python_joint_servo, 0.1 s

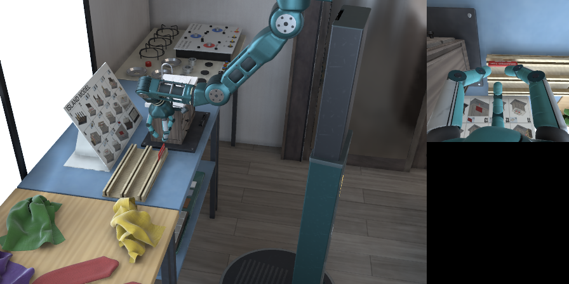R joints -10 32 62 -37 -111 -70, 523 20 107, 0 1 -100, 31 95 1, 31, tips 0 -24 152, 20 12 153, -21 12 152. Torso joints 833. Base. Camera -236 1463 1120, 30 -79 -54, -93 -36 1
arm.servo_j([-0.181, 0.557, 1.081, -0.640, -1.937, -1.219])
arm.gripper.move(0.031)
arm.move_thumb(0.000, -0.024, 0.152)
arm.move_index(0.020, 0.012, 0.153)
arm.move_middle(-0.021, 0.012, 0.152)
torso.move(0.833)
base.move(0.000, 0.000, 0.000)

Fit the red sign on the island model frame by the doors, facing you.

arm.servo_j([-0.172, 0.558, 1.060, -0.637, -1.928, -1.200])
arm.move_index(0.020, 0.011, 0.153)
base.move(0.000, 0.000, 0.001)
